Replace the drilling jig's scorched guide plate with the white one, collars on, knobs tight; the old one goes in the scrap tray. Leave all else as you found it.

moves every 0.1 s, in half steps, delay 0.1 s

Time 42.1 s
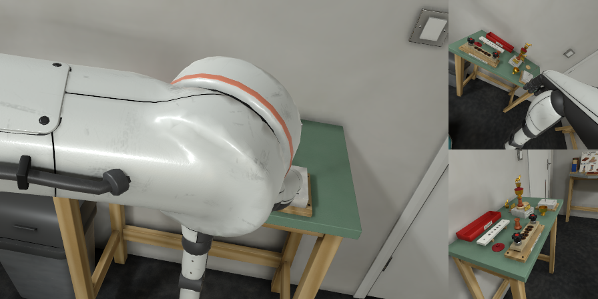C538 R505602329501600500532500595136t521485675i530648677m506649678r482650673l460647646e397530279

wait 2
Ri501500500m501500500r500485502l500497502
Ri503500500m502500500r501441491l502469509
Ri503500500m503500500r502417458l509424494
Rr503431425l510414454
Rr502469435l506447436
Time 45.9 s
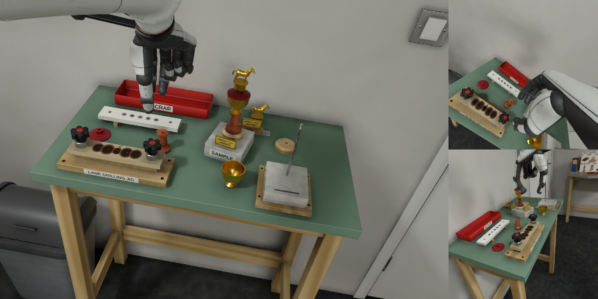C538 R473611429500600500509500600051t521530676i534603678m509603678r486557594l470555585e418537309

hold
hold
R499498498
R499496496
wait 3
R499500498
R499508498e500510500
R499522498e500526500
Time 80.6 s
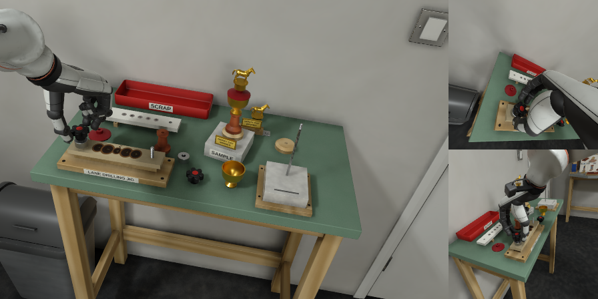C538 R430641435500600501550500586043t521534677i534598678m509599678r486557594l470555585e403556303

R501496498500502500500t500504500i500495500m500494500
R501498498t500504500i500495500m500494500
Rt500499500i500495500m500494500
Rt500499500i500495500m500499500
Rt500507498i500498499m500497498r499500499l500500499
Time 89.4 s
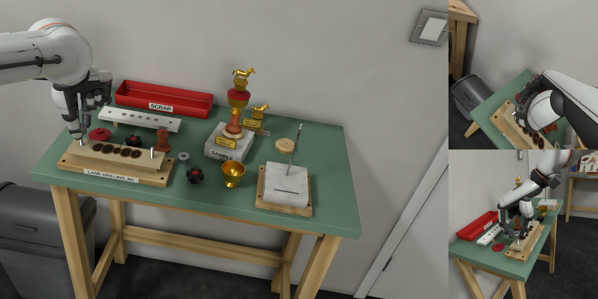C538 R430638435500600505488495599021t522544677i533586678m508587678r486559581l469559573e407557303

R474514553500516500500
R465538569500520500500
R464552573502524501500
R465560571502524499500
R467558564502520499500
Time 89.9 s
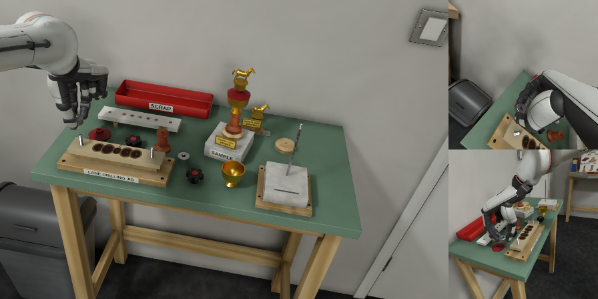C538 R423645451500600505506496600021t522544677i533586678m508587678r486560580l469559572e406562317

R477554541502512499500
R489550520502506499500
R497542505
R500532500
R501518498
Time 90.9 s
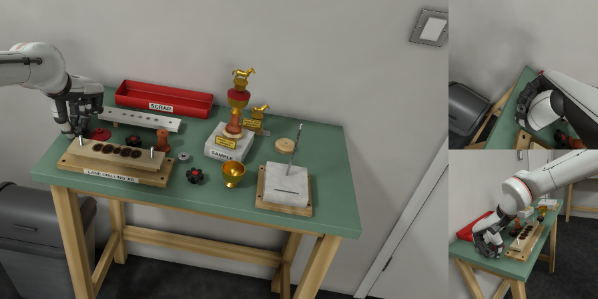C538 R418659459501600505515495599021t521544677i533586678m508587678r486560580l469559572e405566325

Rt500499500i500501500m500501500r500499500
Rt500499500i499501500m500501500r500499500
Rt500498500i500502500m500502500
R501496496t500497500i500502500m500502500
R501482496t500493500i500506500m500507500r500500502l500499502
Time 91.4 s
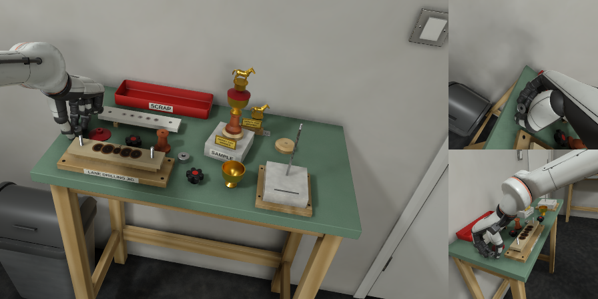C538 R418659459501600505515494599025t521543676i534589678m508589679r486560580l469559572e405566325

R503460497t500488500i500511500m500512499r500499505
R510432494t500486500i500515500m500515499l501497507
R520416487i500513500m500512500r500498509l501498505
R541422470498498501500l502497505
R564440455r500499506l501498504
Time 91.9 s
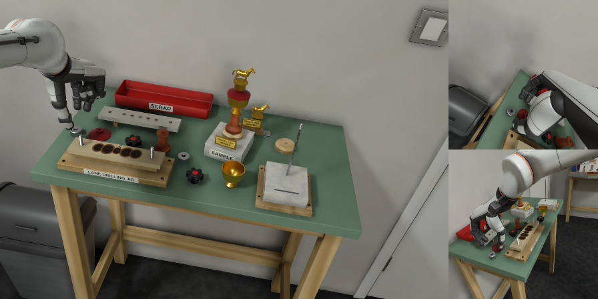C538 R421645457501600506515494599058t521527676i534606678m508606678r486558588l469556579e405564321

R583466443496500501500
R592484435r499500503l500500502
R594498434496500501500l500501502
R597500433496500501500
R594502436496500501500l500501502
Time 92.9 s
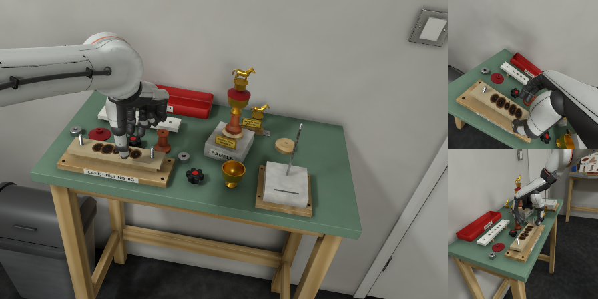C538 R460643430500600501514499599060t521526676i534607678m508608678r485557594l469556584e413559306

hold
hold
hold
R501514498500502500500t500505500i500496500m500495500
R501530498
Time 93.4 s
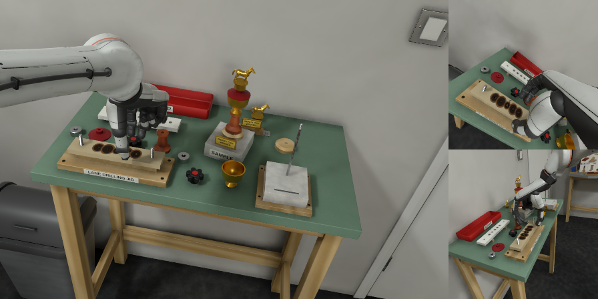C538 R460644430501600501514499599060t521526676i534607678m508607678r485557594l469556584e413559307

R500538500i500496500m500495500
R500532500t500504500i500496500m501495500
R501520498i500496500m501495500
R501510496t500504500i500496500m500494500
R501502496t500499500i500496500m500500499
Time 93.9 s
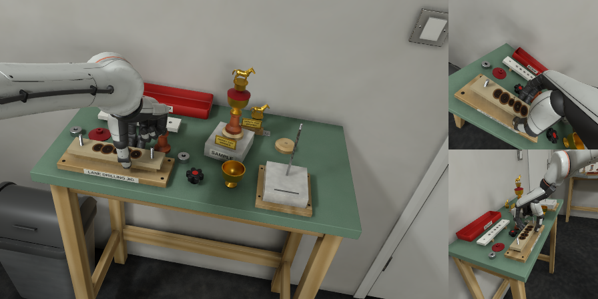C538 R460652430500600500515500599046t521532677i533600678m509599678r485557594l469556584e414559308

Ri500496500
Rt501513498i499495499m500492498r500500498l501500499
Rt503528493i499490497m499485496r500500496l501501496
Rt504538489i498484496m499481494
R499496498i498484496r500500496l501501496
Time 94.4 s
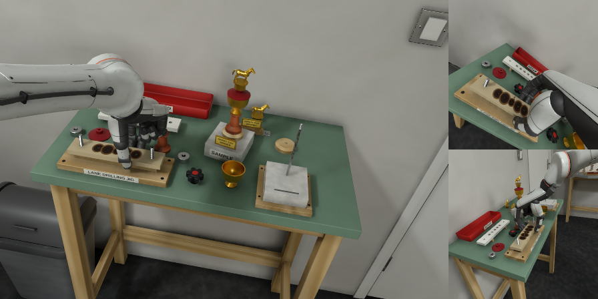C538 R460652430500600500515499599042t521534676i533598677m509598678r486557590l470557581e414559308

R501486498499500504500t503536489i498483496m499481493r500500496l501501497
R501470498500500506500r500501496l501501497
R502448499r500501496l500501497
R501434498501502502500
R501442498r500501496l500501497
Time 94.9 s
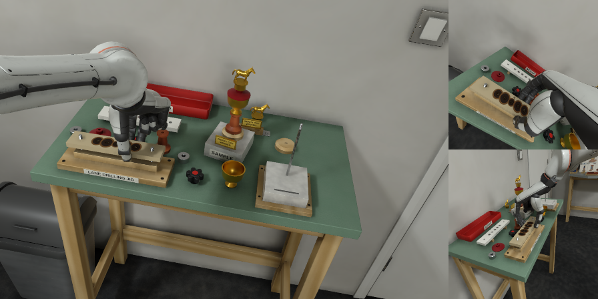C538 R460645430498600501515500599042t521535676i533598678m509597678r486558585l470558577e414559308

R501456498499500502500
R500478500r500501496l500501497
hold
R499498498r500502498
hold
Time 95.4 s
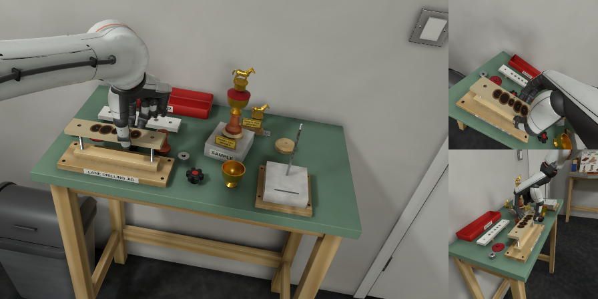C538 R460638430497600501515500599042t521535676i533598678m509597678r486559580l469559573e414559307

hold
hold
R503498511502500499500
R507498529505500497500
R513500553506498491500
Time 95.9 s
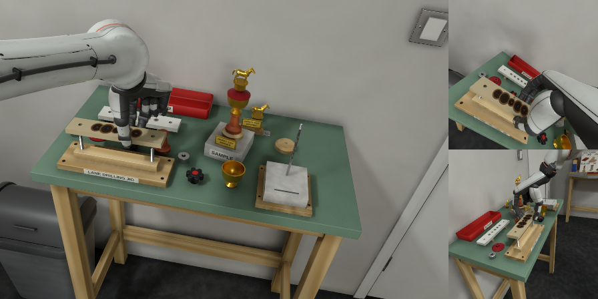C538 R461638433498600502515498599042t521535676i533598678m509597678r486560580l469559573e414559308

R517500575509498488500
R520500590514498487500
R523500593516498488500
R522498595516498486500
R524500595516500486500
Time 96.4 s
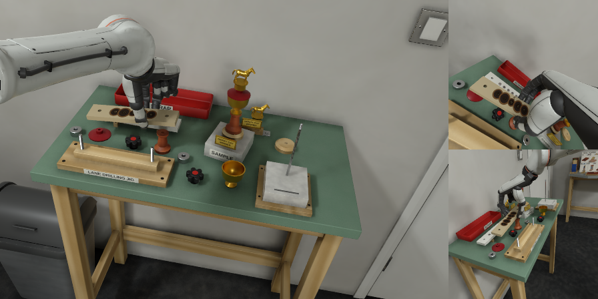C538 R467638455508599510512489599042t521535676i533597678m509597678r486560580l469559573e418565320

R524498597516500486500
R523500599516498486500
R524500597517498484500
R522500595519498484500
R521498591518498486500
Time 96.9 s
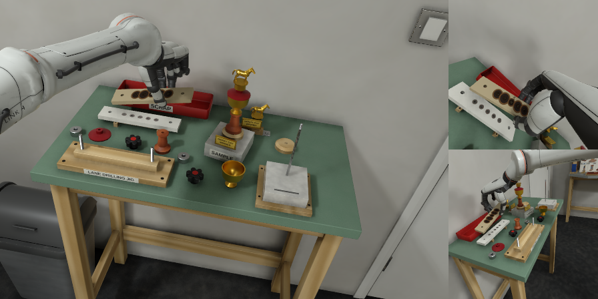C538 R475639484522595523508475596042t521535676i533597678m509597678r486560580l469559573e424583341

R521498584516498488500
R517498562513498489500
R510498540510500492500
R506494518
hold
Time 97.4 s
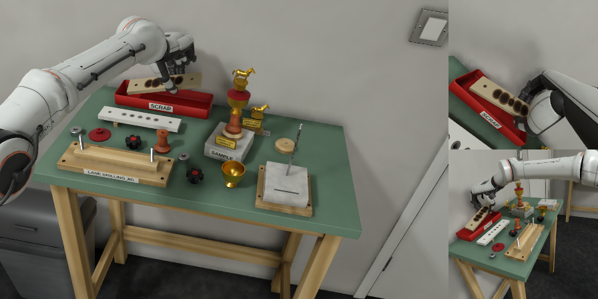C538 R479639499529591530505467594042t521535676i533597678m509597678r486560580l469559573e426596351

hold
Rt502536489r499501499
hold
hold
R499506498
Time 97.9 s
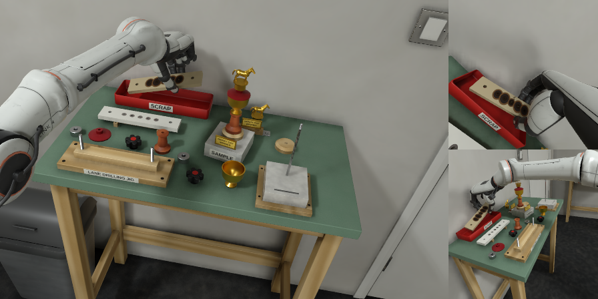C538 R479639499529591531505466594042t520534676i533597678m509597678r485561580l469559573e426597351

R498518499
R500528500
R500528500
R500524500
R498520499
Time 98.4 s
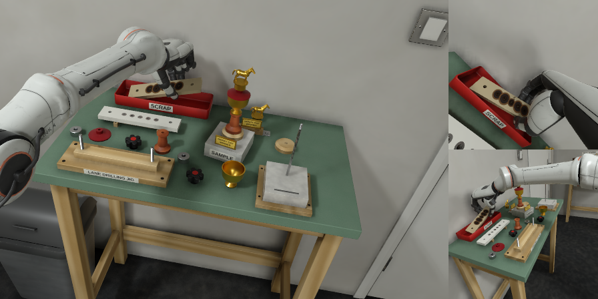C538 R479646500529591531505466594042t520534676i533597678m509597678r485561580l469559573e426598352

R499510498
hold
hold
R501498498
R501500498t502527493i499487497m500485495
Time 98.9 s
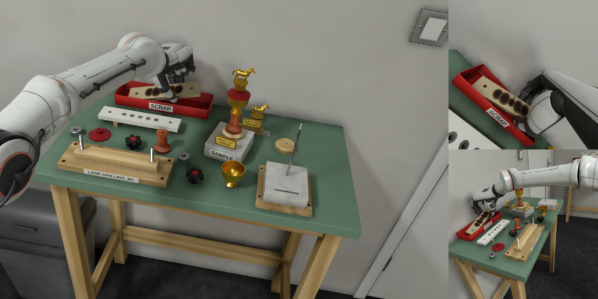C538 R479648500529591531505466594042t520534676i533597678m509597678r485561580l469559573e426597352

R501498498t501509498i500496499m500495498
R500496500t500499500i500501500m500501500
R499494502t500499500i500502500
R499492502t500499500i500502500m500502500
Rt500499500i500502500m500502500
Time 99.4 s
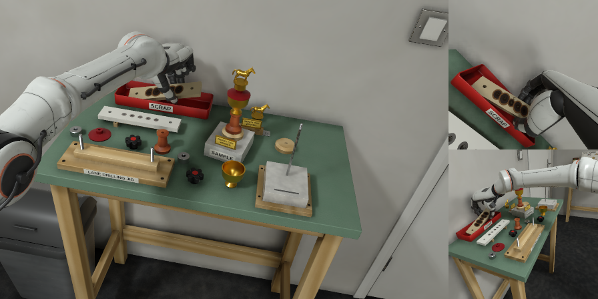C538 R479648501529591531505466594046t520532677i534599678m509598678r485561580l469559573e427599352

R499490498t500496500i500505500m500507500r500499502l500499502
R499478498i500504500m500508500l500500504
R497460495t501498500m500509500r500497508l500499505
R484448481495500505500m500509501r500498506l502497508
R469452463488502513500m500508501
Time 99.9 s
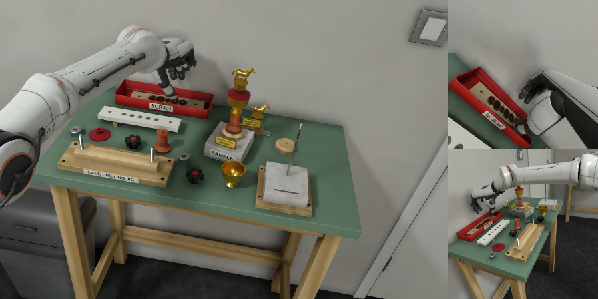C538 R478643500529591531505466594054t521528677i534604678m509604677r486558585l468558577e426598352

R452488440480502522500m500500501r500500503l501498504
R443524425476502527500m500497500r500500503l500500503
R441544420474504526500m500496500r500500503
R441542424475504524500r500500503l501500502
R454532440480502522500r500500503
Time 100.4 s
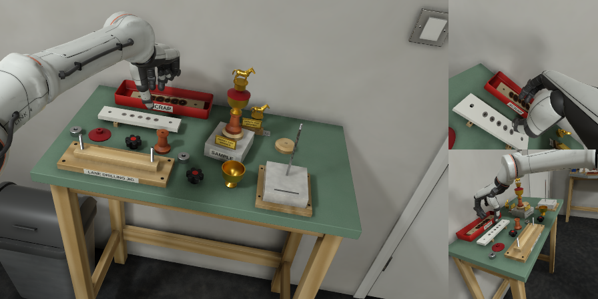C538 R461646481508599512513487598055t521529677i534604678m509605678r486558591l469556584e422584343

R473520462486502515500
R489510478
R496502491
hold
hold
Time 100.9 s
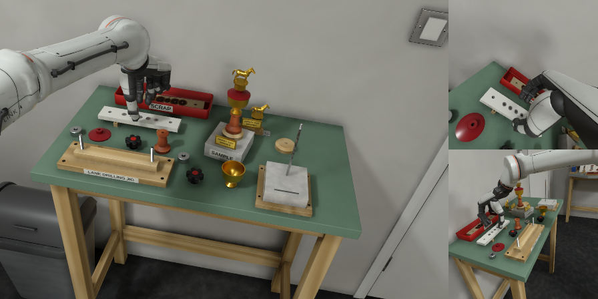C538 R457649476502600506515494599054t521529677i534604678m509605678r486558593l470556585e421582341

hold
hold
R501506498
R501516498
R499526496
R499528496499500502500
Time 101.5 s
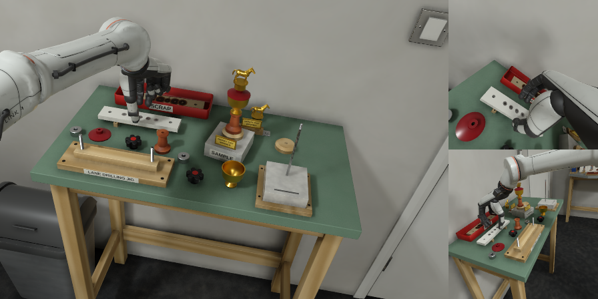C538 R457652476502600506515494599054t521529677i534604678m509605678r486558593l470556585e422582341

R501524498
R501520498
hold
hold
R501496498
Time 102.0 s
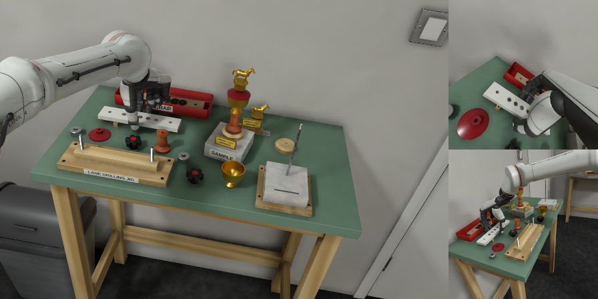C538 R457657475501600505515495599054t521529677i534604678m509605678r486558593l470556585e422583342

hold
Rt500503500i500497500m500496500
R501500498t500505500i500495500m500494500
Rm500494500
Rt500504500i500495500m500494500
Rt500499500i500495500m500500499
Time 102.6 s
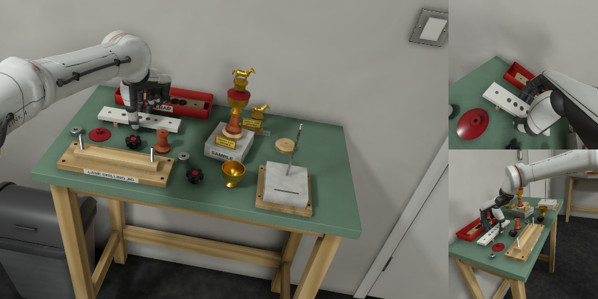C538 R457657476501600505515494599046t521532677i534600678m509599678r486558593l470556585e422583342

Rt500506499i500498500m500496499l500500499
Rt502521495i499492498m499490496r500500497l500500497
Rt503535490i498486496m499484494r500500496l501500496
Rt503537488i498484495m499482493r500500496l501501496
Rt503537489i498482495m500482494r500500496l501501496
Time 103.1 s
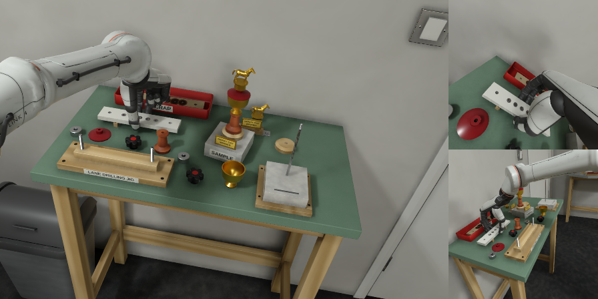C538 R457658475501600505515495599042t522534676i534597678m509597677r486557590l470556582e422583342

R501494498r500501496l501501496
R501480498r500501496
R500460494r500501496l500501497
R499432481
R496418462m499481493r500501496l500501497
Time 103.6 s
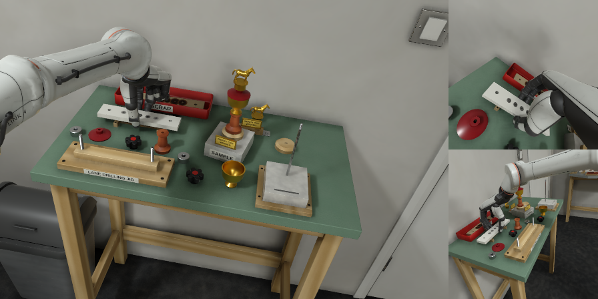C538 R457654475501600505515495599042t521534676i534597678m510598678r486558585l470557577e422582341

R491432431
R488460406r499501497l500501497
R486480389
R486486382r499502499l500501499
R485492384
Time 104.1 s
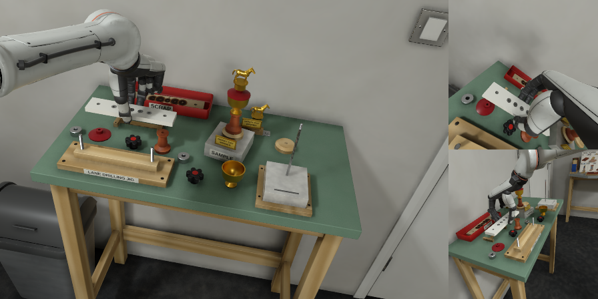C538 R455640456501600507515493599042t521534676i534597678m510597678r486559580l469559573e416566323

R486492391
R489494416
R492496444
R496500474
hold
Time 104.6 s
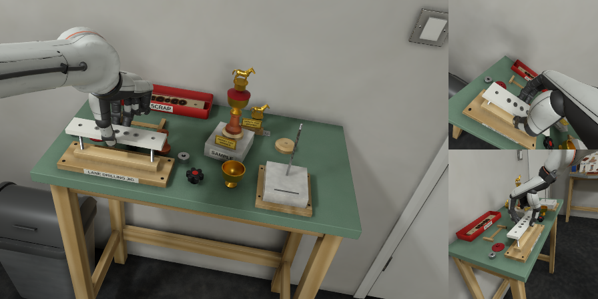C538 R451639432501600507515493599042t521534676i534597678m510597678r485561580l469560572e409557302

hold
hold
R499496498
hold
hold
hold
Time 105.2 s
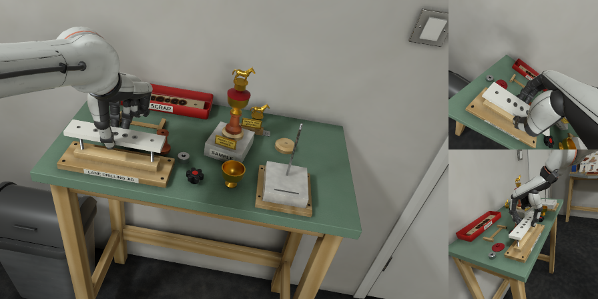C538 R451639431501600505515495599042t521534676i534597678m510597678r485561580l469560572e409557302

R500502500
R498506501
R498508499
R499508498501500498500
R501510498
R501512498
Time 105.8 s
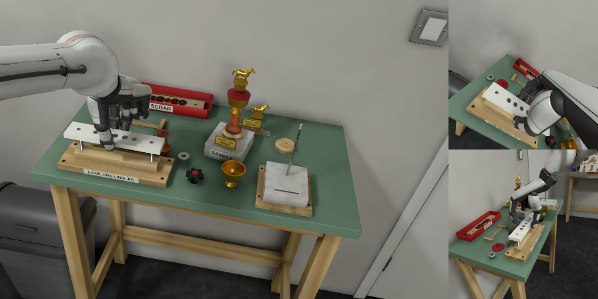C538 R451641431501600505515495599042t521534676i534597678m510597678r485561580l469560572e409557302

R501516498
R501520496502500501500
R501526498
R501528498t504537488r500501499
R499526498
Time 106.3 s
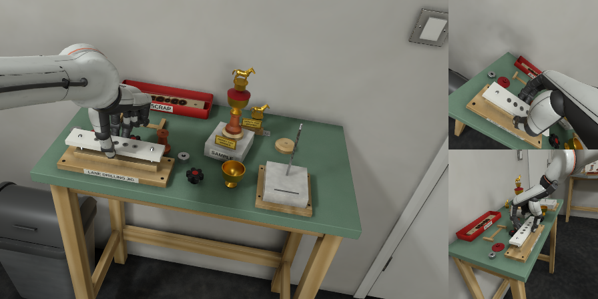C538 R451648432501600506515494599042t521534676i534597678m510597678r485561580l469560572e410557304

R499522496
R501512498
R501502498
hold
hold
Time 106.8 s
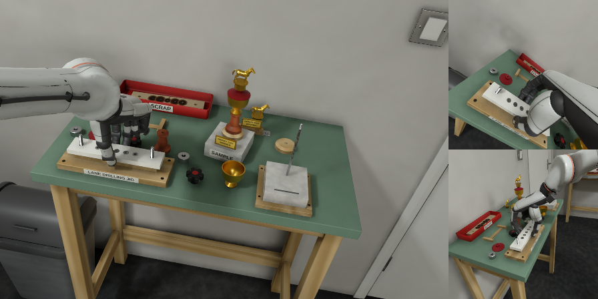C538 R451652432501600506515494599041t522534676i534597678m510597678r486561579l469560572e410558305

R501500498t503528493i498487497m499486496
Rt501510498i499496499m500495499
Rt500499500i500501500m500501500
Rt500499500i500501500
Rt500499500i500501500m500502500
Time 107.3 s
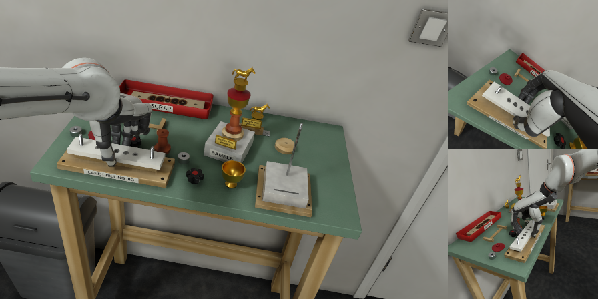C538 R451652432501600506515494599044t522533676i534599678m510598678r486561579l469560572e411558305

R499496498t500498500i500502500m500502500
R499484498t500495500i500506500m500505500r500499502l500499502
R498468499l500500504
R492444506t500497500i500503500r500497508l501498505
R479430517t499500500m499501500r500498505l502497508
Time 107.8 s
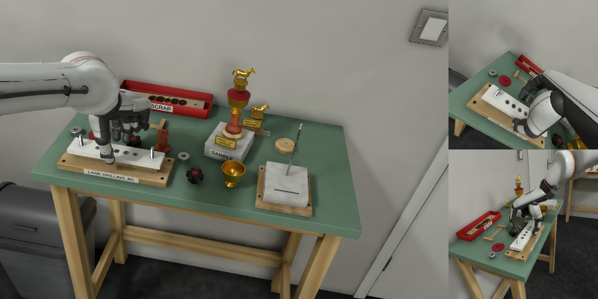C538 R451648432501600506515494599056t522528677i534605678m510604678r486560582l468559575e410557304

R455446536t500501500r500496506
R434474555r500497505l500500504
R420492566r500498504l500500503
R420498566r500500503
R420504566r500501502
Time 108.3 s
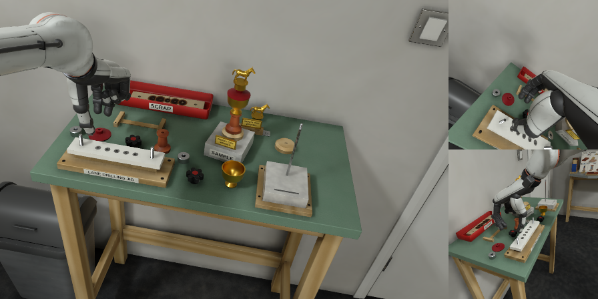C538 R433638447501600505515494599055t521528677i534605678m509605678r486555591l469556584e407560311

R423516564r500501502l501499501
R437540551r500501502
R455562536
R477558517
R493540504
